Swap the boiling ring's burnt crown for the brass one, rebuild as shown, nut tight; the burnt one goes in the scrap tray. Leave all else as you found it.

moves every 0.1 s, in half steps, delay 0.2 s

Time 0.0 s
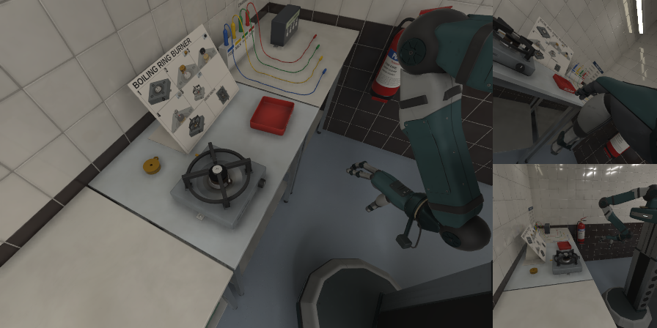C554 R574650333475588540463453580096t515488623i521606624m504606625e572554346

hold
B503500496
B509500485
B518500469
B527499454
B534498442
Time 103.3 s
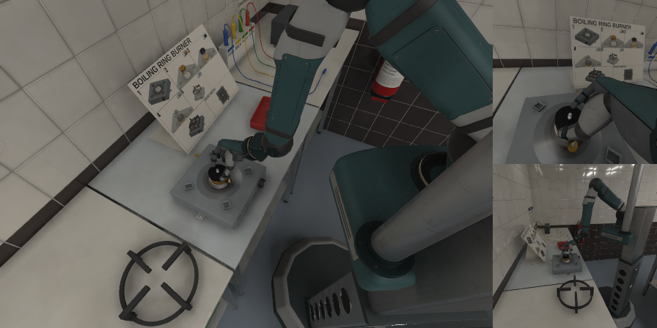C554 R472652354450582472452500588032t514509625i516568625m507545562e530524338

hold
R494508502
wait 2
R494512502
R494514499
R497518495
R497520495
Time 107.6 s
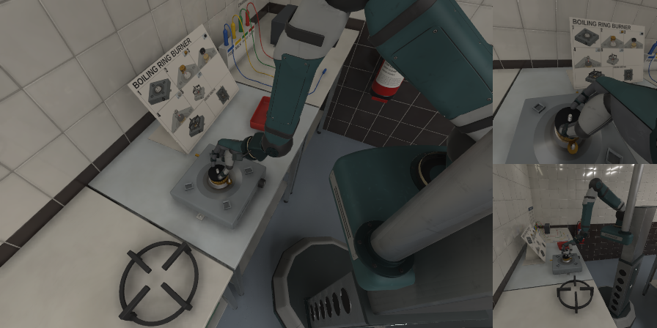C554 R471652354449582472452500588026t515515625i516566625m507545562e530524338

R500508500500500500500
hold
R501508502
hold
R500508504
R499510506
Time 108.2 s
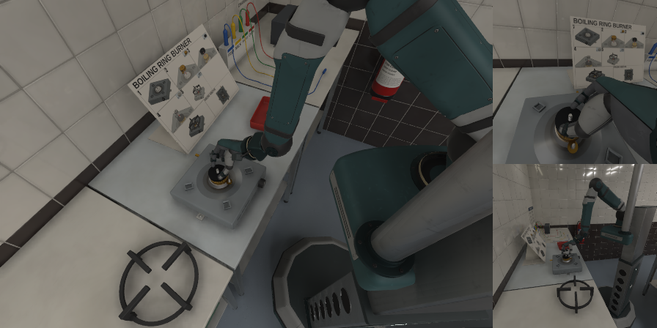C554 R471652354450582472452500588026t515515625i516566625m507545562e530524338

R498510504
R497510502
hold
hold
R497512502
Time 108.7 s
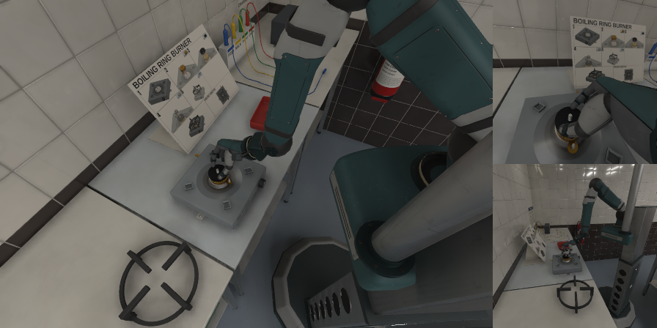C554 R471652354450582472452500588026t515515625i516566625m507545562e530524338

R500516500
R501520497501500502500
R502522496
R497500502
hold
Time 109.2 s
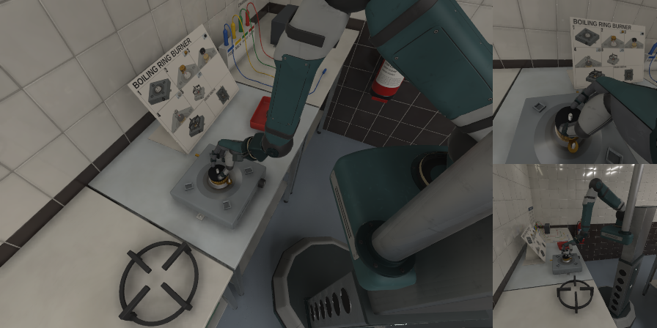C554 R471652354449582472452499588025t516516625i516567625m507545562e529525338

hold
R499502503500500500500
hold
hold
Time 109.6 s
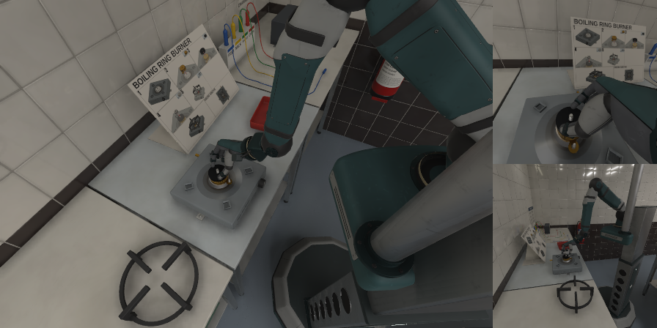C554 R471651353450582472451500587025t515516625i516567625m507545562e530524337

hold
R497504502
hold
R497506499
hold
R500506500
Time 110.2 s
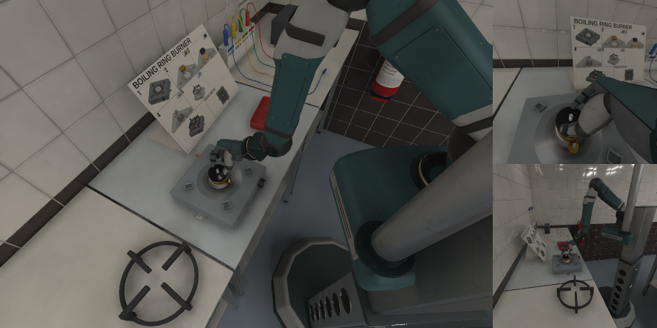C554 R471652353450582472451500587025t514516625i516567625m507545562e530524337

R501506502
hold
R500508504
hold
R498508504
R497508502
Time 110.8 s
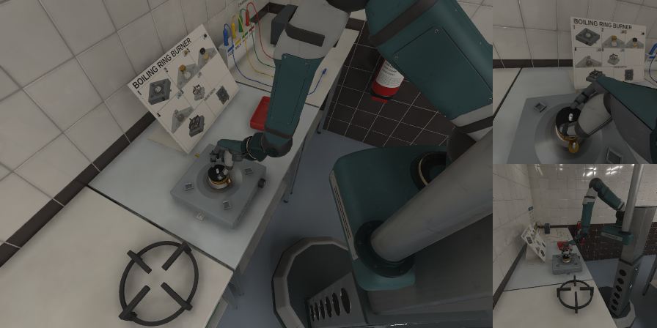C554 R471652354450582472452500587025t515516625i516567625m507545562e530524337

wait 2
R498510501
R500514500
R502518499
R503522498
R498500501
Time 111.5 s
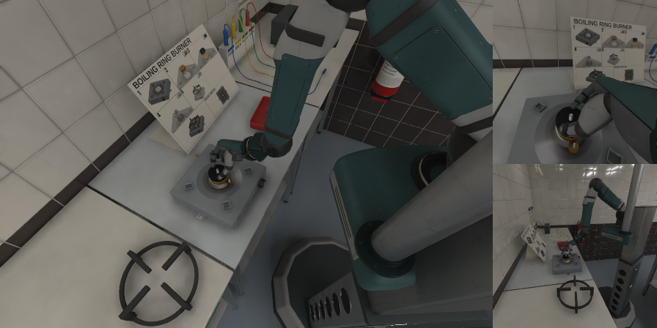C554 R471652353450582472451500587025t515516625i516567625m507545562e530524337

hold
hold
hold
R498502501
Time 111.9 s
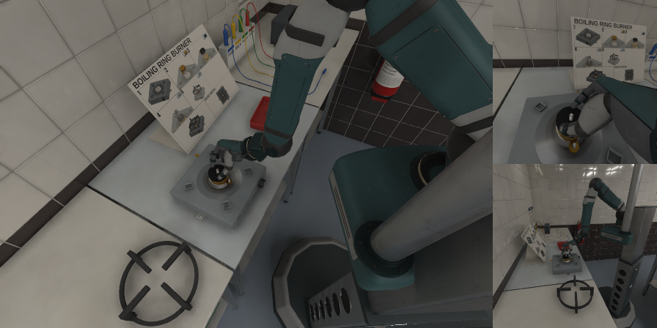C554 R471652353450582472451500587025t515516625i516568625m507545562e530524337

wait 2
R498502501501500502500
R497504502
hold
R497504499
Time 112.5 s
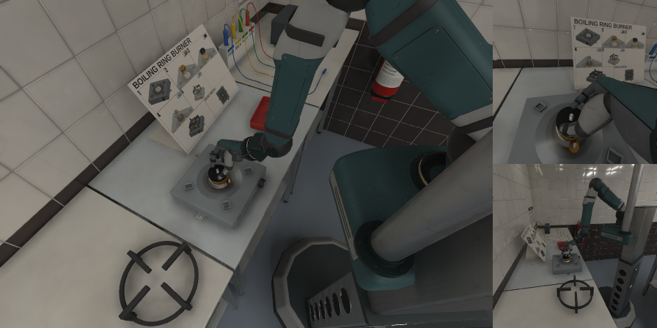C554 R471651353450582472451500587025t515516625i516568625m507545562e530524337

hold
R500506500
hold
R501506502
R499506503
R498506504
R498508504
R497508502
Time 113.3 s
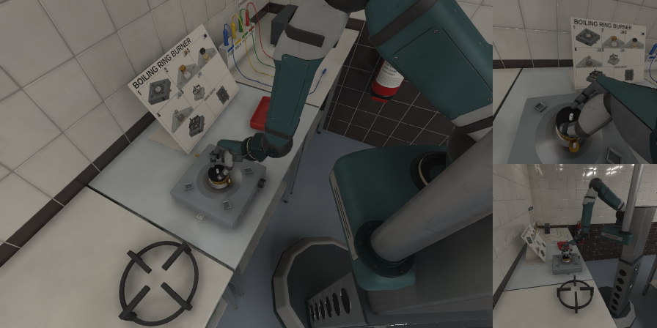C554 R471652353450582472451500587025t515516625i516568625m507545562e530524337

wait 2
R497490502i501489497m500500501
R499472506t501509499i501496499m500499504
R512460526501506502500t501502500i500506500m500500507
R529460548501512502500t501498500i500513501m500499509
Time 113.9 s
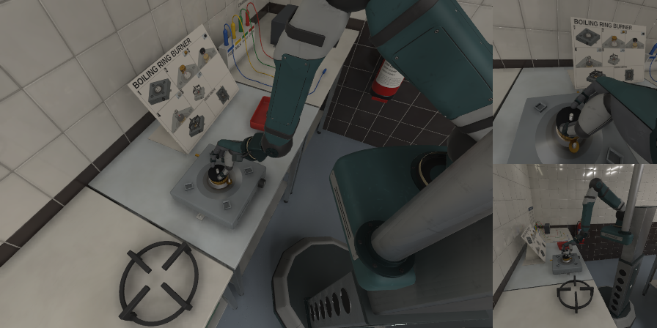C554 R471651353450582472451500587025t514516625i515568625m507545563e530524337

R546476571500518500500
R552496581499522498500i499508500m500499505
R542528565500518500500
R528552544500512500500
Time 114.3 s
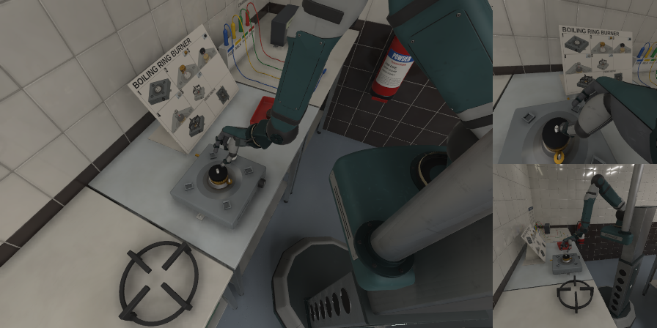C554 R476644362447582476458499591029t515516625i516576626m507544572e537518340

R514556522
R505542508
R502522503
hold
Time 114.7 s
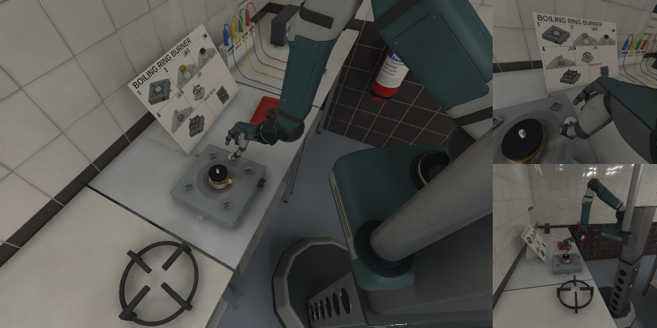C554 R482652372446582481467500594032t515514625i515579625m507543574e535524348

hold
hold
R506510498t500505500i500495500
R508522497t500507499
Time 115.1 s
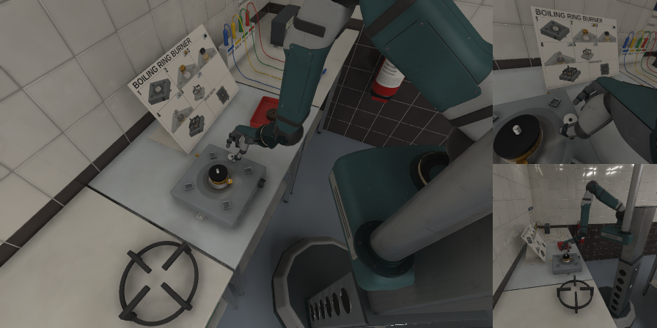C554 R482655372446582481467500594032t515514625i515579625m507543574e534527349

R506526498t500504500
R502524499t500506499i501496499
Rt500499500i500499500
Rt500499500
